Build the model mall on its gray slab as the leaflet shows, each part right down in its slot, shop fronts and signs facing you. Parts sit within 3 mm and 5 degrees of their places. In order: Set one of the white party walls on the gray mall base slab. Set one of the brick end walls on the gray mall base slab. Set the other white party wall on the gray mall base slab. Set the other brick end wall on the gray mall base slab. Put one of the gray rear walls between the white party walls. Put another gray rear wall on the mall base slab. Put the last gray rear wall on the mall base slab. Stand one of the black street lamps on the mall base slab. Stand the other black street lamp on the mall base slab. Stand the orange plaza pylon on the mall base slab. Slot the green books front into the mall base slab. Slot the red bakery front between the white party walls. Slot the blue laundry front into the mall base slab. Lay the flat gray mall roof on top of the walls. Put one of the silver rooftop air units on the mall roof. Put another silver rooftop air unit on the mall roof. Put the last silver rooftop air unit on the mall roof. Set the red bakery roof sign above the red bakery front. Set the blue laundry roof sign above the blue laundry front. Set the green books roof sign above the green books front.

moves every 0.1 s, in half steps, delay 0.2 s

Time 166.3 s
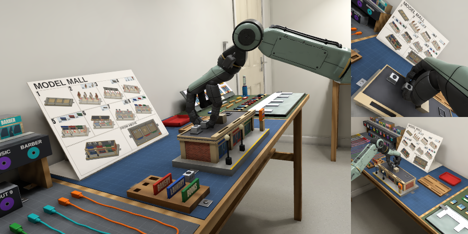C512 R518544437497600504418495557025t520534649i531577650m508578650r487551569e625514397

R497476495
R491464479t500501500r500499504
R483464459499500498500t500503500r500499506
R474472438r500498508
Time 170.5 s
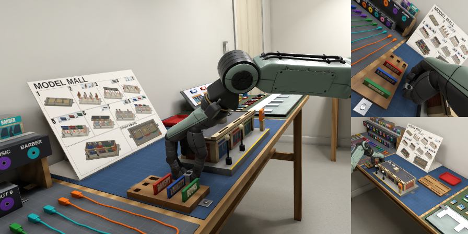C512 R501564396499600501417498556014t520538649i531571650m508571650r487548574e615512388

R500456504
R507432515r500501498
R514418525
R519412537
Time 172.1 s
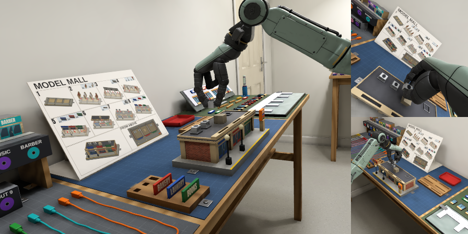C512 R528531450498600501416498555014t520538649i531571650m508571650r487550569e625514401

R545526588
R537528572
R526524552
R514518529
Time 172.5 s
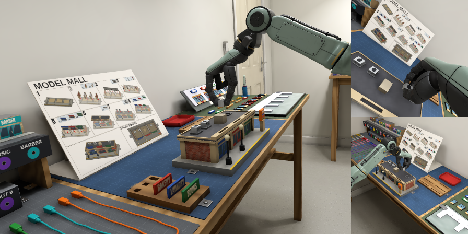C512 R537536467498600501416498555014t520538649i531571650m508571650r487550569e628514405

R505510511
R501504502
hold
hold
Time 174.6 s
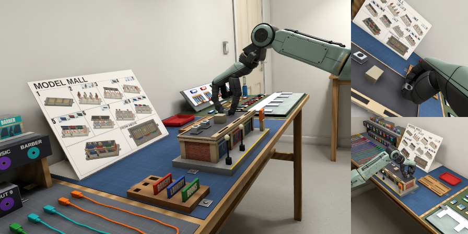C512 R540544472496600502418496557017t519536649i531572650m508572650r487551569e631514403

Rt500495500i500504500m500504500
hold
Rt500496500
R500496500
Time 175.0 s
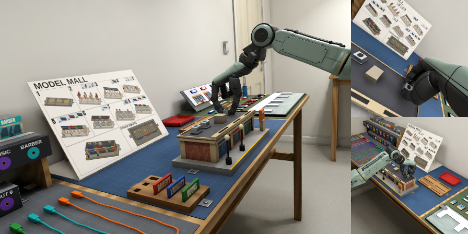C512 R540544472496600502418496557024t519533649i531575650m508576650r487551569e631514403

R499482498
R496464493t500504500i500496500m500498500r500497510
R485458474t500507500m500496500
R471460452t500507500
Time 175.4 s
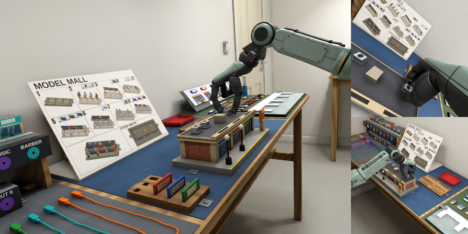C512 R540541472496600502418495557027t519530649i531576650m508577650r487551570e630514404

R459474429t500506500r500500503
R449486414t500504499i500498499m500498499r500501500
R445492407t500502500i500500499m500499500r500500501
R444494405497498499500t500501500
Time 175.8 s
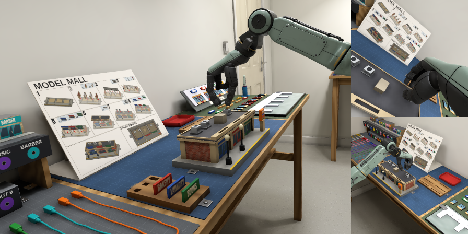C512 R533534460496600503418495557015t519538649i531572650m508573650r487548580e627514402

R445498407i500501500
R443500408
R445502407500498500500
R445508407
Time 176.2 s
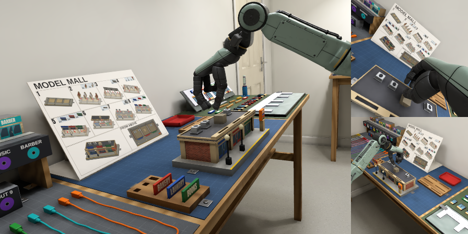C512 R519533437497600502418496557013t519540649i531572650m508572650r487548580e622513398

R445512407
R446518409
R447526411497498499500
R448532412
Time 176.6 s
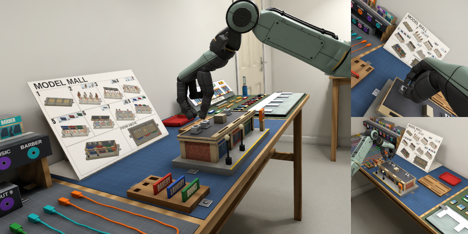C512 R508535419497600502418496557013t519540649i531572650m508572650r487548580e615512393

R448536412
R449538414500498500500
R452538422
R459540433
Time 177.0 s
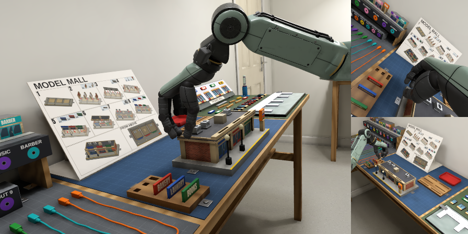C512 R497543399498600502417497556013t519540649i531572650m508572650r487548580e607509387

R472536454
R485526474
R496514491
hold
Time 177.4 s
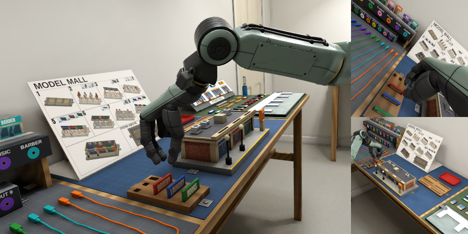C512 R489551386499600502417498555013t519540649i531572650m508572650r487548580e602506383

hold
hold
R498514501
R498528501
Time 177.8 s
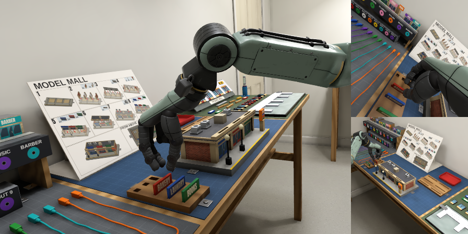C512 R489552386498600502417497555013t519540649i531572650m508572650r487548580e602506383

R498536501
R500536500
R500524500
hold
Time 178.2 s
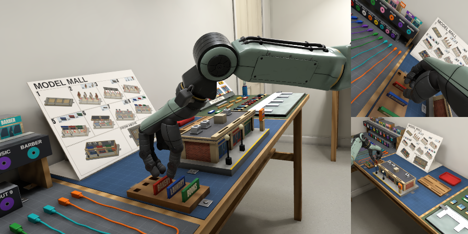C512 R488559386498600502417498555013t519540649i531572650m508572650r487548580e602506384

hold
Rt500502500i500499500m500498500
Rt500506500i500496500m500495500
Rm500495500
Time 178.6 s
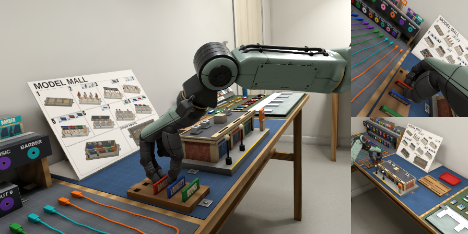C512 R488560386498600502417497555013t519540649i531572650m508572650r487548580e602506384

Rt500505500i500496500m500495500
R500500500500498500500i500496500m500495500
Rt500500499i500496500m500500499
Rt500500499
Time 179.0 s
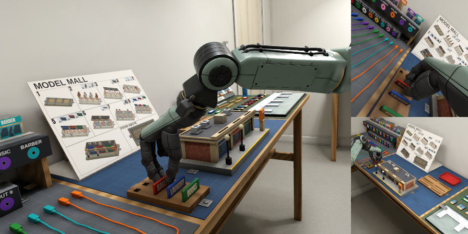C512 R488560386498600502416497555004t519544649i531567650m508567651r487548580e603506384

Rt500508498i499499499m500497498r500500499
Rt501513496i499498498m500493498r500500497
Rt502516495i499496498m500492497r500500496
Ri499494498r500500496
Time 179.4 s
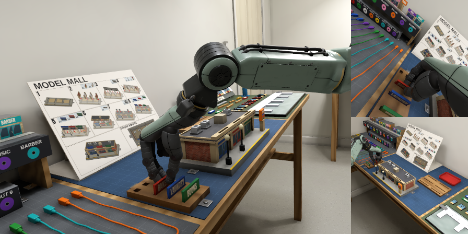C512 R488560386498600502416497555002t519546649i531567649m508566650r487548578e603506384

Rt501513496r500500496
Rr500500497
Rr500500497
Rr500501497
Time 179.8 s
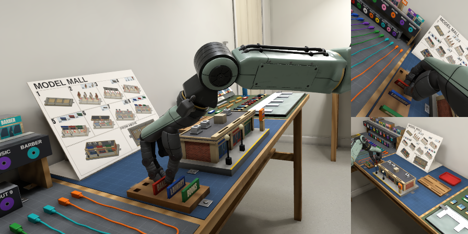C512 R488560386498600502416497555001t520546649i531566650m509566650r487548574e603506384

R501496502
R500478500r500501497
R501458502
R508440509r500501497
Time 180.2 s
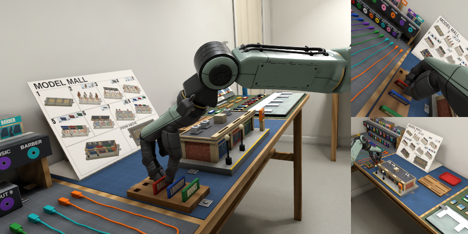C512 R488558386498600502416497555001t520546649i531566650m509566650r487549571e603507384

R520432520
R537436538
R553444556m499492497r499502499
R565450567500500500500
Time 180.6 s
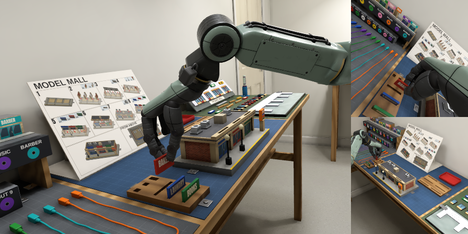C512 R493544390497600502416497555001t520546649i531566650m509566650r487550568e605508385

R568454572
R571462576
R572470578502502499500
R574482578
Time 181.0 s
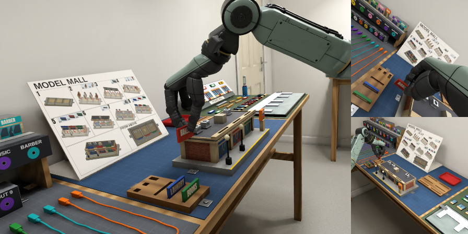C512 R507534406497600502416496554001t520546649i531566650m508565650r486552567e616512390

R577490579503500501500
R577496581
R575500580
R575504580
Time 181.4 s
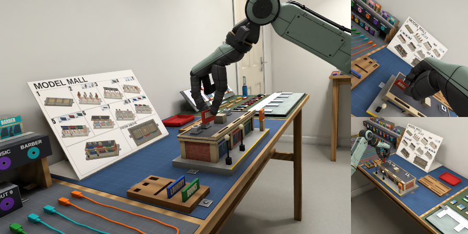C512 R524531423496600503416495555001t520546649i531566650m508565650r486552567e629515393

R573506576
R560508564
R545510547501500502500
R526510526
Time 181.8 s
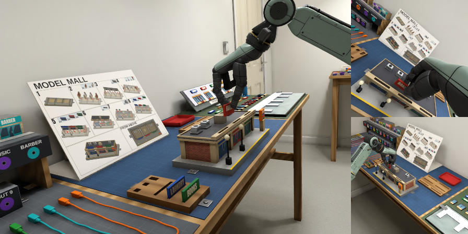C512 R539532439496600502416495555001t520546649i531566650m508565650r486552567e639516393

R511508510502502499500
R501506502
hold
hold
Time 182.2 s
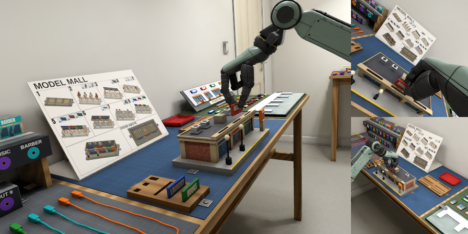C512 R543534443495600503417494555001t520546649i531566650m508565650r486552567e642516392

hold
R500504500504494500500i499495498m499492495
R499510498507490500500
R499516498
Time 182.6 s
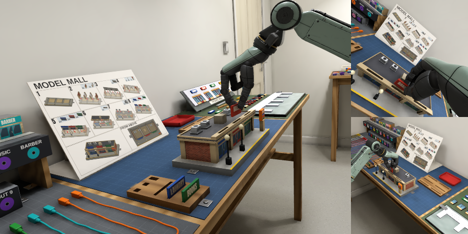C512 R543534443495600504416494554001t520546649i531566650m508565650r486552567e642516392

R500516500
R500516500
R500516500
R500516500
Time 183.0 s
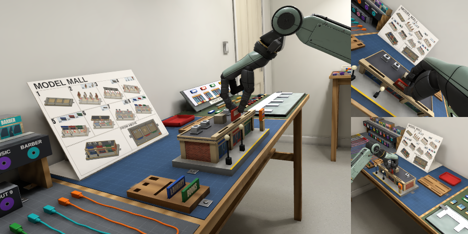C512 R543538443495600506414493551001t520546649i531567650m508565649r486552567e644517391

R500516500
hold
hold
R500514500
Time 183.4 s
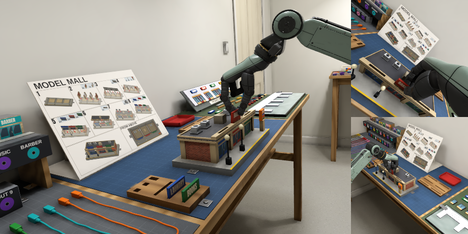C512 R543539443494600506414492551001t520546649i531566649m508565649r486552567e644516391

hold
hold
R500508500
R500502500
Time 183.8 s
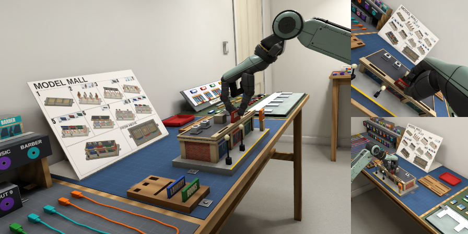C512 R543539443494600506414492551001t520546649i531566649m508565648r486552567e645517391

R498494501500500500500
R500486500501500502500
R500480500504500502500
R502482499507500503500
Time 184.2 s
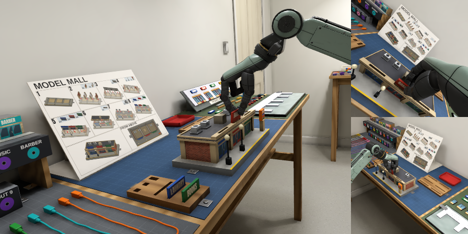C512 R542538443494600507414492551001t520545649i531566649m508565649r486552567e644517391

R502486499505502504500
R500490500504502502500
hold
R499498498
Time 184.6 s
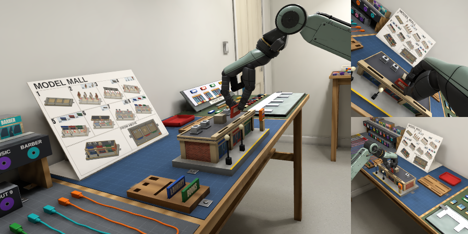C512 R543534443492599510415488551001t520545649i531566649m508565649r486552567e645517390

hold
hold
Rm499493498
hold
hold
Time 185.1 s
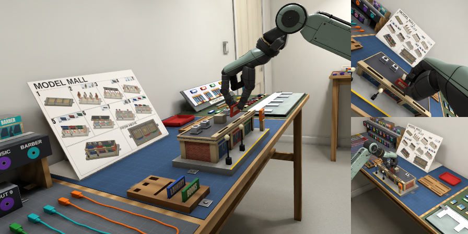C512 R543534442492599511415488551001t520545649i531566649m508565649r486552567e645517390

R497502502493498493500
R495506503487496484500
R495506503489496486500
R498506504492498491500
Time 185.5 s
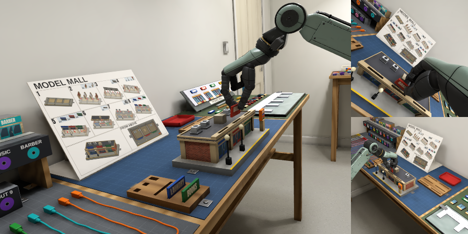C512 R542534442496600507414493551001t520545649i531566649m507564650r486552567e641516393

R501510502496500493500
R502514499
R501516497
R500518500
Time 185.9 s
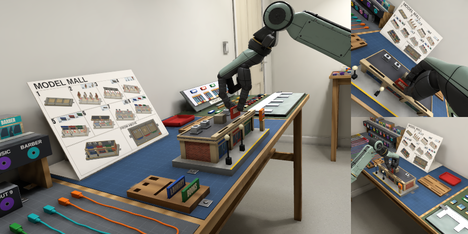C512 R542537443503600502413501550001t520545649i531566649m507564650r486552567e638516394

R500518500
R500516500
R500510500
hold
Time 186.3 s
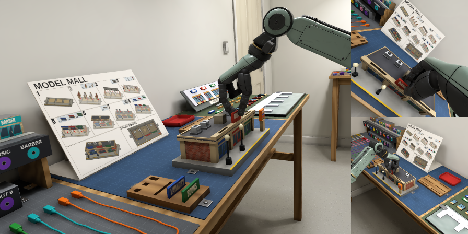C512 R542541443503600502413502550001t520545649i531566649m507565650r486552567e639516394

hold
Rt500507498i499498499m500496498
Rt501500500i500499500m500499500
Rt500499500i500501500m500501500
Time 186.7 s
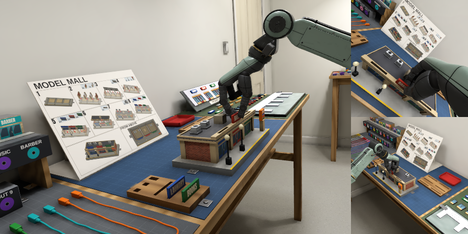C512 R542541443503600502413501550001t520545649i531566649m507564650r486552567e639516393

hold
Rt500500499i500502500m500502500
Rt500499500i500502500
Rt500496500i500504500m500505500
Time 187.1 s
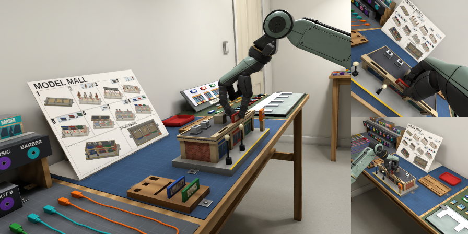C512 R542541443503600502413501550005t520543649i531567649m507566650r486552567e640516393

Rm500504500
Ri500502500m500504500r500498504
Rr500498506
R499490498m500502500
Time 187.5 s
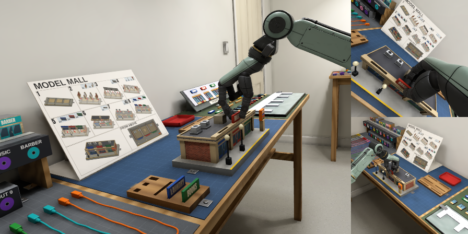C512 R542541443503600502413501550012t520540649i531571649m508570650r486552567e640516393

R498472497
R489460486t500500499r501499503
R474460467r501499505
R460474445499500503500t500501500r500499505
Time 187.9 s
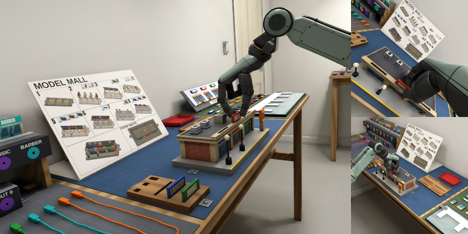C512 R542537442503600502413501550013t520539649i531571649m508572650r486550573e637516394

R446490428499502503500m501500500r500499504
R437504417
R434508412498502501500
R434510412499502503500
